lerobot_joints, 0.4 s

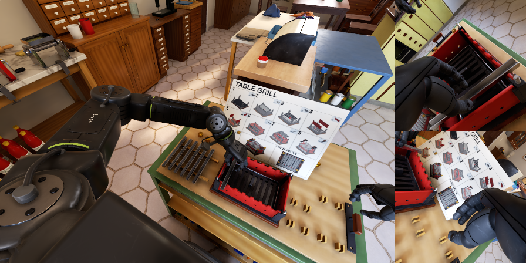R joints 109 86 -121 130 73 -37 14, 434 -261 214, 9 6 -99, 81 58 11, 18, tips 13 24 104, 20 55 106, 6 55 106, -8 34 55, -18 33 49. L joints 73 44 -94 105 97 -47 -38, 439 67 118, -2 0 -100, 0 100 0, 20, tips 13 -23 105, 20 -56 106, 5 -55 105, -8 -34 55, -18 -33 49. Torso joints 734. Base. Head 29 49. Camera 122 38 641, 57 33 -75, 49 -87 0
{"right_j1.pos": 109.0, "right_j2.pos": 86.0, "right_j3.pos": -121.0, "right_j4.pos": 129.7, "right_j5.pos": 73.4, "right_j6.pos": -37.4, "right_j7.pos": 13.8, "right_grip.pos": 22, "right_thumb_x.pos": 12.5, "right_thumb_y.pos": 24.4, "right_thumb_z.pos": 104.3, "right_index_x.pos": 19.5, "right_index_y.pos": 54.9, "right_index_z.pos": 105.6, "right_middle_x.pos": 5.8, "right_middle_y.pos": 54.6, "right_middle_z.pos": 105.5, "right_ring_x.pos": -8.4, "right_ring_y.pos": 33.9, "right_ring_z.pos": 55.2, "right_little_x.pos": -18.2, "right_little_y.pos": 33.5, "right_little_z.pos": 49.2, "left_j1.pos": 73.4, "left_j2.pos": 44.4, "left_j3.pos": -94.0, "left_j4.pos": 105.1, "left_j5.pos": 97.4, "left_j6.pos": -47.3, "left_j7.pos": -38.1, "left_grip.pos": 24, "left_thumb_x.pos": 12.7, "left_thumb_y.pos": -23.1, "left_thumb_z.pos": 104.6, "left_index_x.pos": 19.7, "left_index_y.pos": -55.6, "left_index_z.pos": 105.9, "left_middle_x.pos": 5.0, "left_middle_y.pos": -55.2, "left_middle_z.pos": 105.2, "left_ring_x.pos": -8.0, "left_ring_y.pos": -33.5, "left_ring_z.pos": 54.6, "left_little_x.pos": -17.6, "left_little_y.pos": -32.9, "left_little_z.pos": 48.9, "t1.pos": 733.5, "forward.pos": 0.0, "left.pos": 0.0, "turn_left.pos": 0.0, "pan.pos": 29.5, "tilt.pos": 48.7}

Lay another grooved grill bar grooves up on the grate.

{"right_j1.pos": 109.1, "right_j2.pos": 86.0, "right_j3.pos": -121.0, "right_j4.pos": 129.8, "right_j5.pos": 73.5, "right_j6.pos": -37.5, "right_j7.pos": 13.8, "right_grip.pos": 22, "right_thumb_x.pos": 12.6, "right_thumb_y.pos": 24.3, "right_thumb_z.pos": 104.3, "right_index_x.pos": 19.5, "right_index_y.pos": 55.0, "right_index_z.pos": 105.6, "right_middle_x.pos": 5.8, "right_middle_y.pos": 54.0, "right_middle_z.pos": 105.5, "right_ring_x.pos": -8.4, "right_ring_y.pos": 33.8, "right_ring_z.pos": 54.4, "right_little_x.pos": -18.4, "right_little_y.pos": 33.7, "right_little_z.pos": 48.5, "left_j1.pos": 74.0, "left_j2.pos": 55.3, "left_j3.pos": -92.9, "left_j4.pos": 107.8, "left_j5.pos": 104.1, "left_j6.pos": -49.9, "left_j7.pos": -48.7, "left_grip.pos": 24, "left_thumb_x.pos": 12.0, "left_thumb_y.pos": -23.1, "left_thumb_z.pos": 104.6, "left_index_x.pos": 19.6, "left_index_y.pos": -55.6, "left_index_z.pos": 105.9, "left_middle_x.pos": 4.9, "left_middle_y.pos": -54.5, "left_middle_z.pos": 105.1, "left_ring_x.pos": -8.0, "left_ring_y.pos": -33.7, "left_ring_z.pos": 54.8, "left_little_x.pos": -17.8, "left_little_y.pos": -33.0, "left_little_z.pos": 49.3, "t1.pos": 733.2, "forward.pos": 0.1, "left.pos": 0.0, "turn_left.pos": 0.0, "pan.pos": 29.5, "tilt.pos": 48.7}
